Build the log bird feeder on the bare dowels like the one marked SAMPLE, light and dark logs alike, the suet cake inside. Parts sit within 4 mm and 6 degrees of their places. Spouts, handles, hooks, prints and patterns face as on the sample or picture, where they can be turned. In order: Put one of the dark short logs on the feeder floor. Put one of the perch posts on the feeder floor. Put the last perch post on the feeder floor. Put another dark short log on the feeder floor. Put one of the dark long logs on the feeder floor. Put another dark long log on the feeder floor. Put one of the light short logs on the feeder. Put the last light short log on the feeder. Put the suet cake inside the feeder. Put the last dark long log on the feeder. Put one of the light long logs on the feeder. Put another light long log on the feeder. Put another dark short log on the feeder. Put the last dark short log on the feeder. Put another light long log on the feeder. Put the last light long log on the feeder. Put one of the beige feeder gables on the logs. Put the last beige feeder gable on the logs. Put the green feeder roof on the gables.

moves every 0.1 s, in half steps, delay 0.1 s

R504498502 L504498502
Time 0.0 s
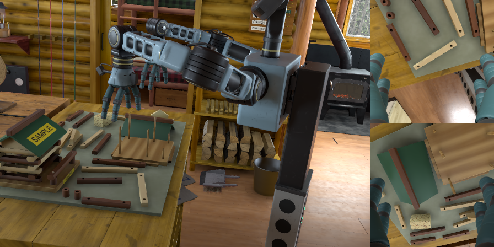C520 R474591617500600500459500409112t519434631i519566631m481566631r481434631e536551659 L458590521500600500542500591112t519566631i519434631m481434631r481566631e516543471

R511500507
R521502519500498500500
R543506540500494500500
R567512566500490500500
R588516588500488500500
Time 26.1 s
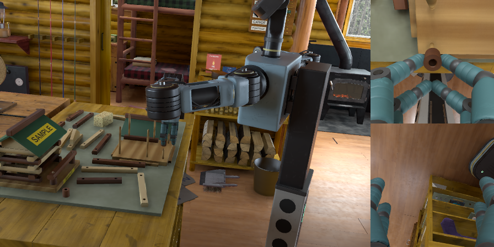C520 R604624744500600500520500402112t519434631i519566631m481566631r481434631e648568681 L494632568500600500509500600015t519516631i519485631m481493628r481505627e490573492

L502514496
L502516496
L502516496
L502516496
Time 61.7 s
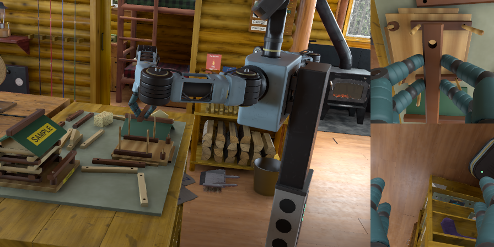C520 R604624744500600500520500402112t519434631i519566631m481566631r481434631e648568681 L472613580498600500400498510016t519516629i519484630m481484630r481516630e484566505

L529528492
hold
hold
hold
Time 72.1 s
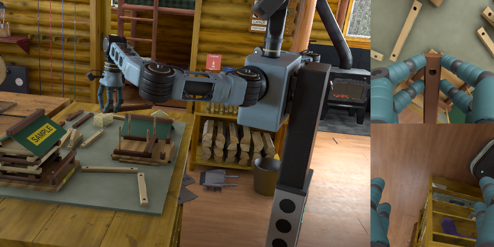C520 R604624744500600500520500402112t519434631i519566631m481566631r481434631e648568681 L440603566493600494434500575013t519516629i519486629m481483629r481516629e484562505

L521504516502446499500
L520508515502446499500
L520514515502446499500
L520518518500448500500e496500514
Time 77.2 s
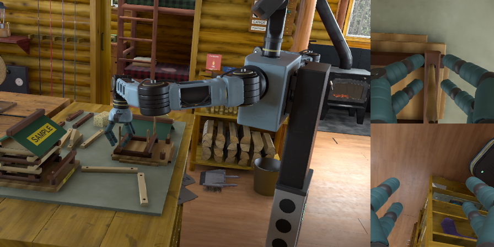C520 R604624744500600500520500402074t519456631i519546631m481546631r481454631e648568681 L448634572499600492400499505023t519521630i519481629m481479630r481520629e483574508

Rt500511500i500489500m500489500r500511500 L495366463507500499500t500503501i500495501r500503501e506448466
Rt500512500i500489500m500489500r500511500 L493360457507500499500r500503501
Rt500512500i500489500m500488500r500511500 L490360454509500498500m500498501
Rt500505500i500488500m500488500r500512500 L492368452509500498500r500502501
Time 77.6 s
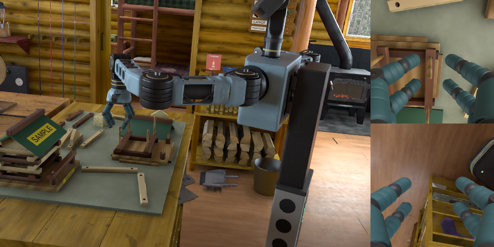C520 R604624744500600500520500402047t519471631i519533632m481533632r481467632e648568681 L447613567499600496400499505030t519523631i519477630m481477631r481523630e485566502

Rt500505500i500495500m500495500r500505500 L492384455i500499501
Ri500494500m500495500r500506500 L495422463506500498500
Rt500507499i500492498m500492498r500508498 L496458473504500499500
Rt500501499i500498499m500498499r500502499 Lt500501500
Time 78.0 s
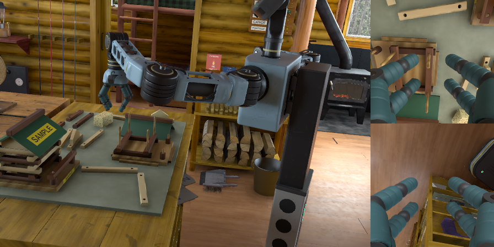C520 R604624744500600500520500402030t519477631i519523631m481523631r481477631e648568681 L445599561500600500400500505031t519523631i519476631m481476631r481524631e487562499

Ri500499500m500499500r500501500
Rt500498500 L501500494
hold
hold
hold
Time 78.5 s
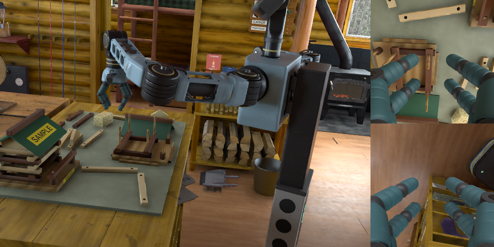C520 R604624744500600500520500402032t519476631i519524631m481524631r481476631e648568681 L445599560500600500400500505032t519524631i519476631m481476631r481524631e487562498

hold
B500500506
B501500516
B502499528
B503499538
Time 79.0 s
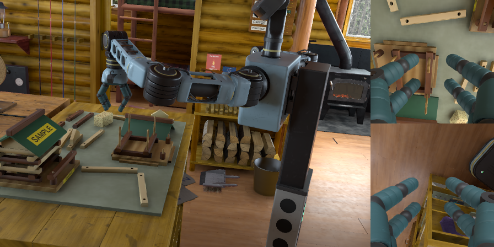C520 R594624745500600500526500403032t519476631i519524631m481524631r481476631e643568684 L446599552500600500400500499032t519524631i519476631m481476631r481524631e490562494

B504498548
B504498557
B504498565
B505499571
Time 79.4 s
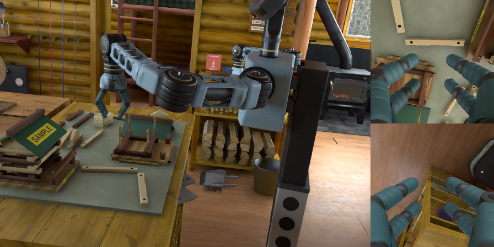C520 R567625745500600500540500408032t519476631i519524631m481524631r481476631e623568693 L449599532500600500401500485032t519524631i519476631m481476631r481524631e503562480

B506498575
B506498579
B506498580
B505498580
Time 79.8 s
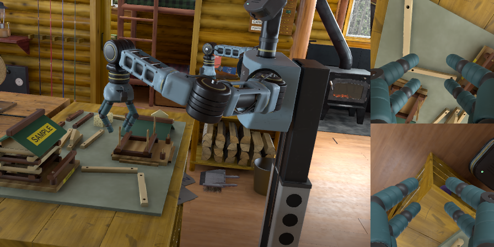C520 R526624737500600500560500420032t519476631i519524631m481524631r481476631e592568699 L460599503500600500407500462032t519524631i519476631m481476631r481524631e525562464

B505498577
B505498574
B505498568
R502500499 B505499561
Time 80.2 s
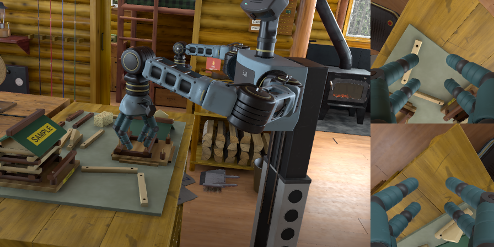C520 R490624720500600500576500435032t519476631i519524631m481524631r481476631e563568698 L477599478500600500418500443032t519524631i519476631m481476631r481524631e549562454

B504499553
B503499544
B502499534
B502499523
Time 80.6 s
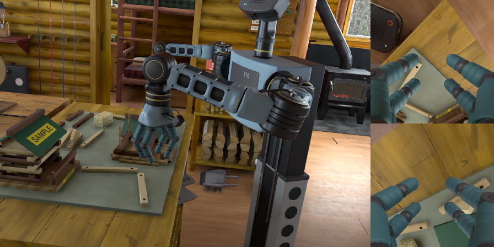C520 R469625706500600500584500446032t519476631i519524631m481524631r481476631e545568694 L490599464500600500426500432032t519524631i519476631m481476631r481524631e564562450

B501499511
B500500506
B500499511
B501498523
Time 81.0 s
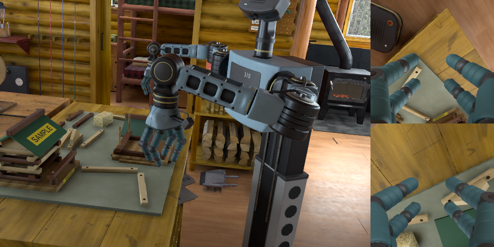C520 R465625703500600500586500449032t519476631i519524631m481524631r481476631e541568693 L494599462500600500429500430032t519524631i519476631m481476631r481524631e568562450

B502496534
B503495544
B503495553
B504494561
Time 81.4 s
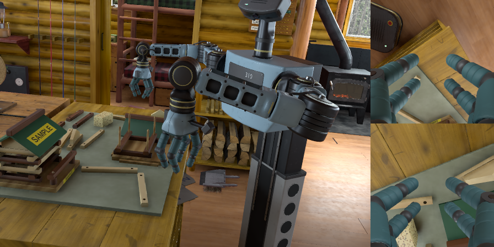C520 R445625686500600500592500462032t519476631i519524631m481524631r481476631e525568688 L509599451500600500440500420032t519524631i519476631m481476631r481524631e582562451

B504493568
B504493574
B504493578
B505492579
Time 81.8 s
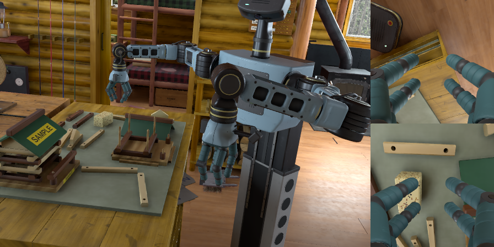C520 R422625655500600500599500483032t519476631i519524631m481524631r481476631e500568675 L536599440500600500459500409032t519524631i519476631m481476631r481524631e606562456

B505492580
B505492580
B505492577
B504493573
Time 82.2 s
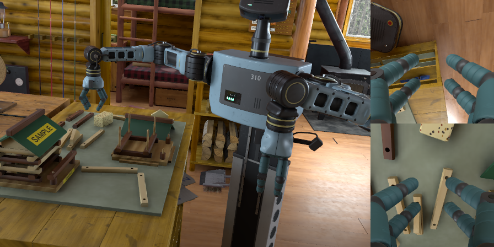C520 R406625622500600500600500504032t519476631i519524631m481524631r481476631e475568655 L562599436500600500479500402032t519524631i519476631m481476631r481524631e630562467

B504494568
B503494561
B503494552
B502496543
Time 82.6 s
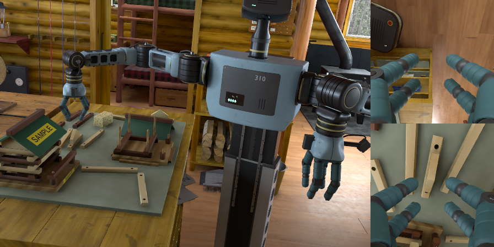C520 R398625588500600500597500524032t519476631i519524631m481524631r481476631e460568636 L588599436500600500498500400032t519524631i519476631m481476631r481524631e647562479

B502497534
B502498523
B501499512
hold
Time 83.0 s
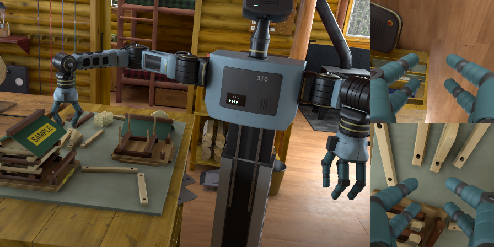C520 R397625578500600500596500529032t519476631i519524631m481524631r481476631e455568627 L595599437500600500504500400032t519524631i519476631m481476631r481524631e653562485

hold
R500498503
R491500502
R477504503
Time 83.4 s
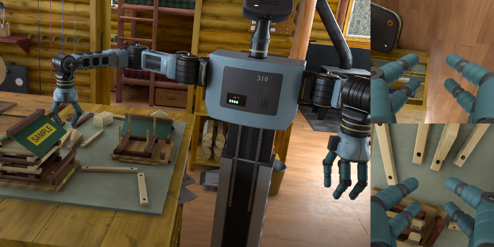C520 R396625578500600500596500529032t519476631i519524631m481524631r481476631e455568627 L595599438500600500504500400032t519524631i519476631m481476631r481524631e653562485

R454512507500502500500
R429520512
R409532515
R397542517500504503500
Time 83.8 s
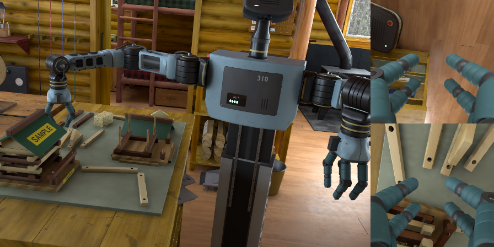C520 R387628579501600500596499528032t519476631i519524631m481524631r481476631e451568621 L595599438500600500504500400032t519524631i519476631m481476631r481524631e653562485

R403552515
R416558515
R444554510
R468542508
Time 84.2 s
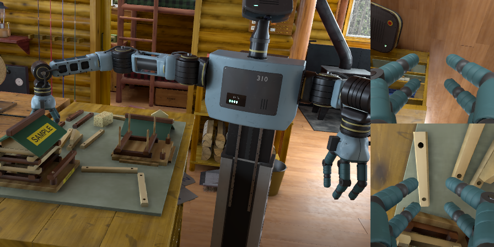C520 R373636581501600499596499527032t519476631i519524631m481524631r481476631e444568608 L595599437500600500504500400032t519524631i519476631m481476631r481524631e653562485

R487526506
hold
hold
R501500502
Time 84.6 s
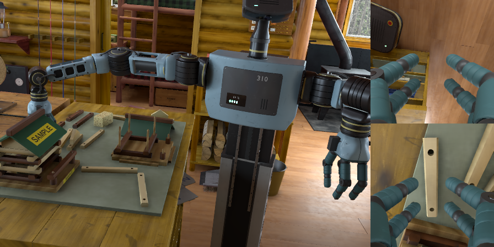C520 R371640582500600500596500527032t519476631i519524631m481524631r481476631e443569606 L595599438500600500504500400032t519524631i519476631m481476631r481524631e653562485

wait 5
R504496499
hold
hold
hold
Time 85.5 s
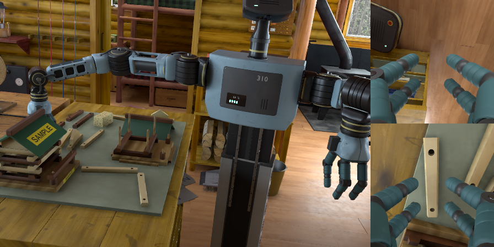C520 R371640581500600500596500527032t519476631i519524631m481524631r481476631e443569606 L595599437500600500504500400032t519524631i519476631m481476631r481524631e653562485

R503512500
R503526500
R502546499
R500558500
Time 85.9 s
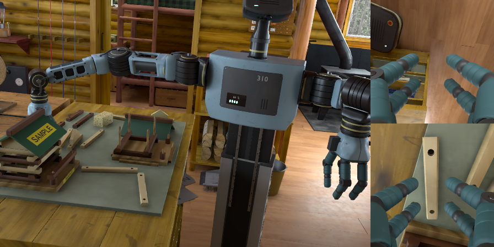C520 R371645581500600500596500527032t519476631i519524631m481524631r481476631e442569604 L595599438500600500504500400032t519524631i519476631m481476631r481524631e653562485

R500554500
R501542502
hold
R503510503
